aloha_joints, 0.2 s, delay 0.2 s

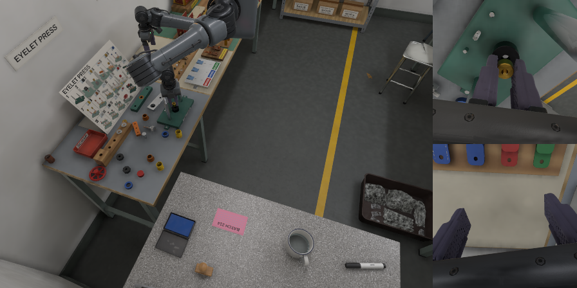R joints 18 -7 -7 92 -12 -111 21, 516 -138 935, 0 0 -100, 0 100 0, 94. L joints 83 47 -124 123 -58 -24 -94, 306 232 876, 0 0 -100, -96 -28 0, 20. Torso joints 512. Base. Camera -76 1171 1919, 10 -55 -83, -99 -12 -4
[1.446, 0.828, -2.162, 2.140, -1.016, -0.422, -1.639, 0.22, 0.319, -0.123, -0.122, 1.600, -0.217, -1.940, 0.358, 1.00, 0.512, 0.000, 0.000, 0.000]

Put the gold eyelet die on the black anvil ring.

[1.438, 0.827, -2.163, 2.132, -1.009, -0.426, -1.647, 0.11, 0.318, -0.123, -0.122, 1.600, -0.217, -1.940, 0.358, 1.00, 0.512, 0.000, 0.000, 0.000]
